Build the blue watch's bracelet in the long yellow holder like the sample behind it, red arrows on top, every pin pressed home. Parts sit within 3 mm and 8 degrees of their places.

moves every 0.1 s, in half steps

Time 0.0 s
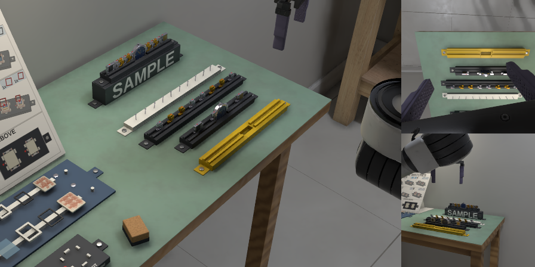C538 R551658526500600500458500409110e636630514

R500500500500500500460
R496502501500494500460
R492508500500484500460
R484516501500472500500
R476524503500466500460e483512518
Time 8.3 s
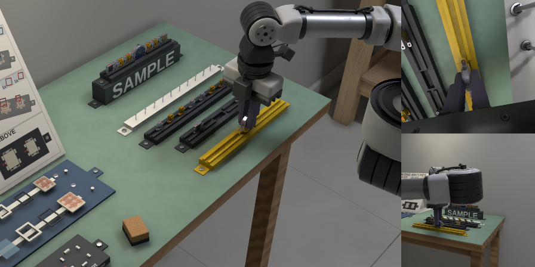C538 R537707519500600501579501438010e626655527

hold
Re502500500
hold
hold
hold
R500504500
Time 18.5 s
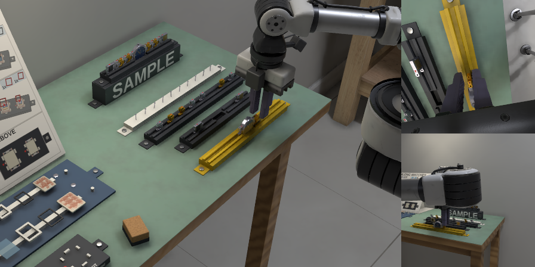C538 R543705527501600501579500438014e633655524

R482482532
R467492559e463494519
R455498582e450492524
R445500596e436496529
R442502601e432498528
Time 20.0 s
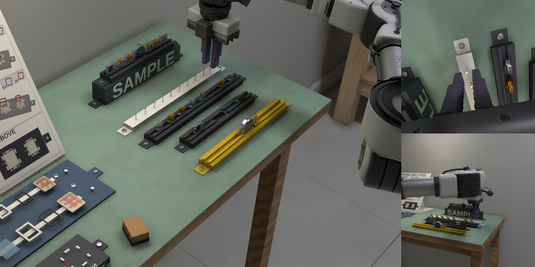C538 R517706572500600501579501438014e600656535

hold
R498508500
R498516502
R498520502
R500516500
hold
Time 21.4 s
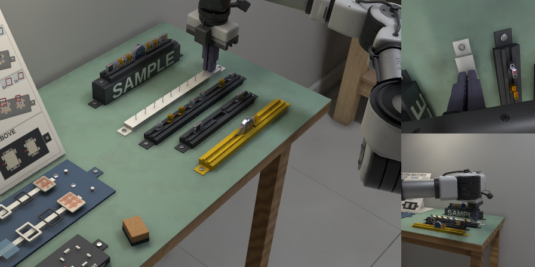C538 R517710572500600501579501438002e600658535

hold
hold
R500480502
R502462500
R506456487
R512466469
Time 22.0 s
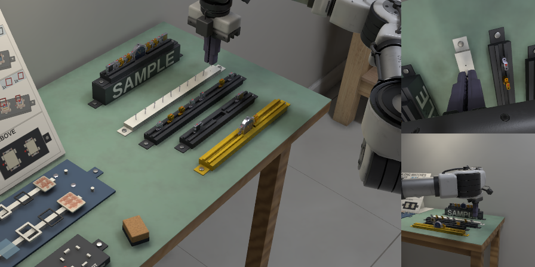C538 R518703570500600501579501438003e601655535

R524474446e541478490
R533476428
R540484415
R541492408
R543502406e556502483
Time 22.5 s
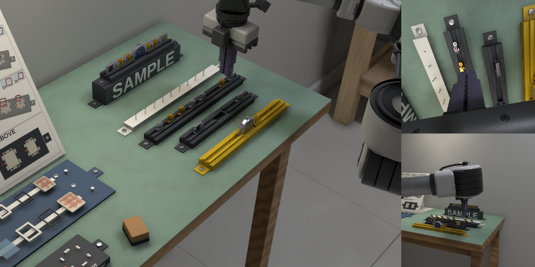C538 R527699551500600502579501438002e614652532

R541502406e553498481
R543500408e551496480
R542500410e549500480
R538500415e543500481
R534502424e535500483
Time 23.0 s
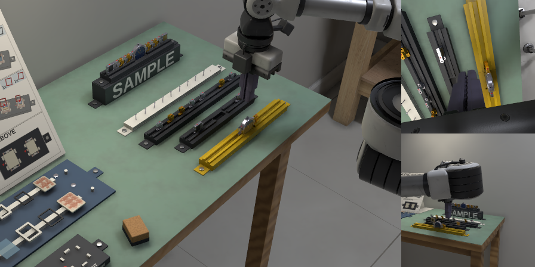C538 R537700529500600502579501438002e626652527

R524504444e524498487
R516504466
R507506484
R503506495
hold
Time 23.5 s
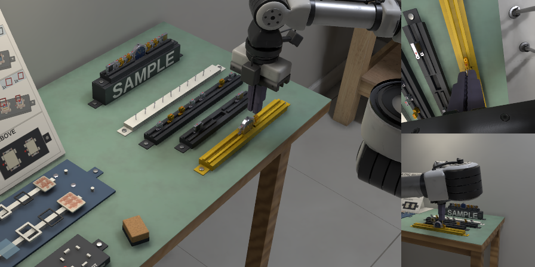C538 R540701523501600501579500438002e630652525

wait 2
R500504500
R500508500
R500508500
R500506500
R500504498
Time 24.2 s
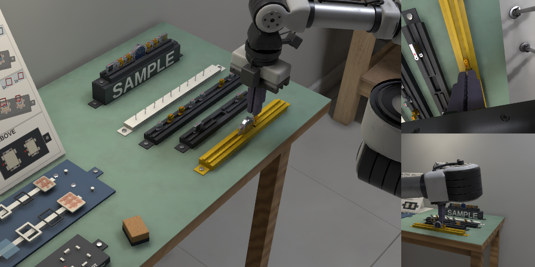C538 R540702523501600501579500438002e630653525

hold
hold
hold
R500504500
R500506502
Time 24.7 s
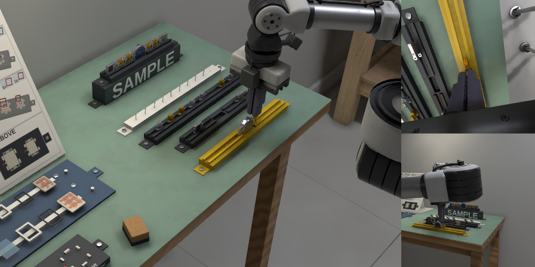C538 R540703523501600501579500438002e630653525

R500508500
R500508500
hold
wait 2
R500502500500500500510
hold
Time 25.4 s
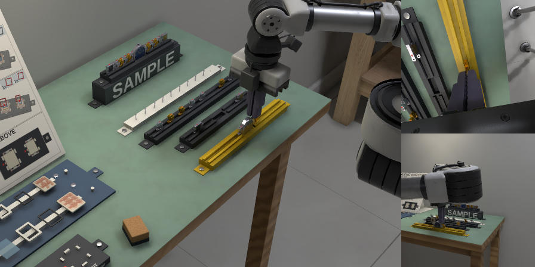C538 R540704523501600501579500438002e630654525

hold
hold
R498492502
R499482506
R498478513
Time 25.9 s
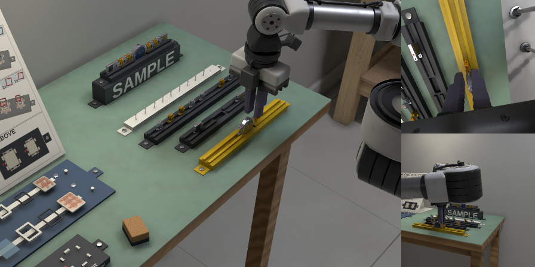C538 R540703523501600501579500438012e630653525

R498488519
R497498517
R498508511
R498512502
R500516500
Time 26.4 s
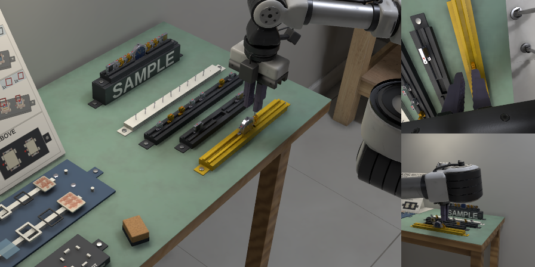C538 R539702526501600501579500438012e629654526

R500520500
R500520500
R500520500e500504500
R500524500e500504500
R500520500
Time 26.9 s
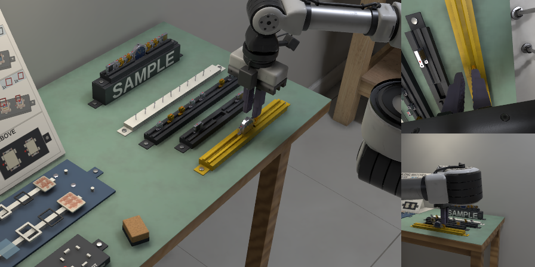C538 R539706526501600501579500438012e629655526

hold
hold
R500496500
R498478500500500498506
R489472508500500500500
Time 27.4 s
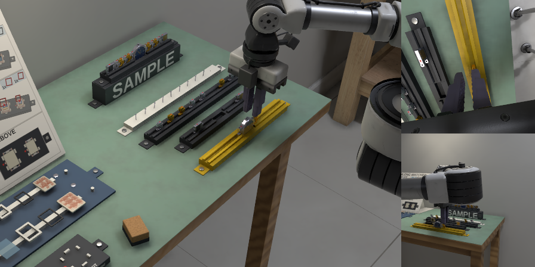C538 R539704526501600501579500438012e629654526

R479478516
R459492532e463492517
R441498542e439488524
R430500550
R428498551
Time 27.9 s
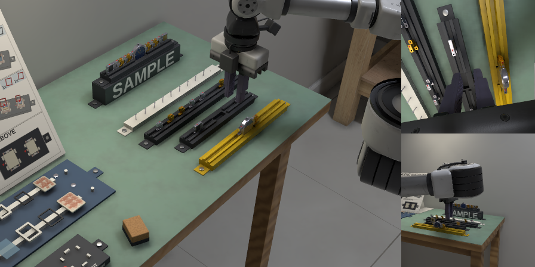C538 R528701534501600501579500438018e618652530

R434500550
R443502544e442498515
R457510531e459500510
R473516519
R487516509
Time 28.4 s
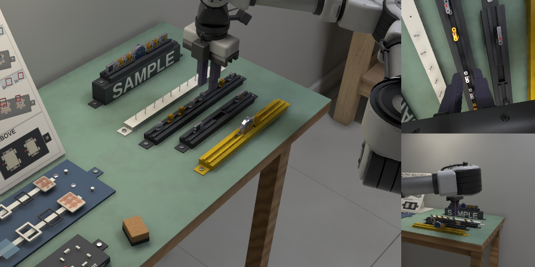C538 R515703544501600501579500438018e605653534

hold
hold
hold
R502510500
R502522500
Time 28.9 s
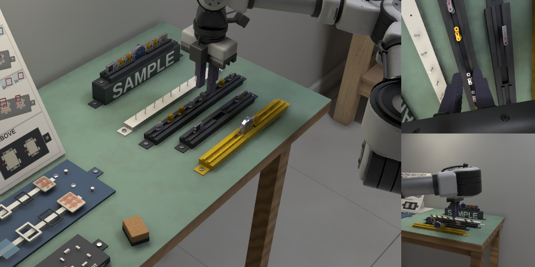C538 R515705544501600501579500438018e605654534

R502526500
R500520500
R500512500
hold
hold
R500500500500500500482
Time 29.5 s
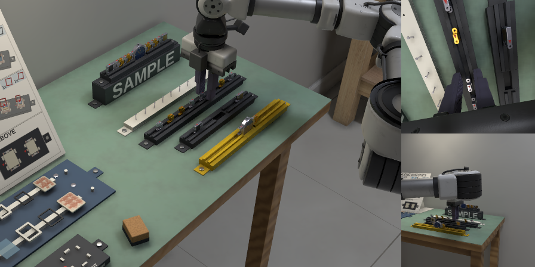C538 R515708544500600501579500438018e605656534

hold
hold
hold
hold
hold
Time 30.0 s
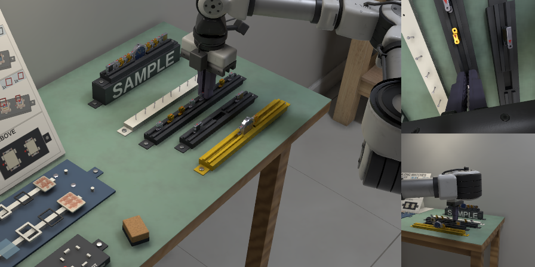C538 R515708544500600501579500438005e605656534

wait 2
R500484500
R502468500
R513462493e513478495
R530470488e527478491
R555480479e554490485
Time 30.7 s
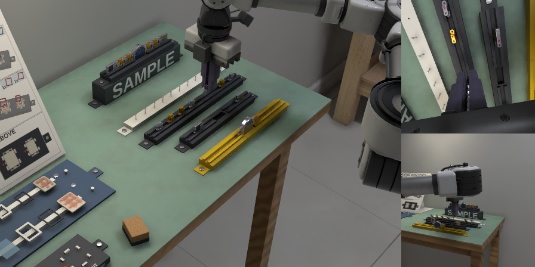C538 R518702543500600501579500438005e608652534

R573490469e571494478
R586494463
R590500462
R587502465
R575504469e574504463
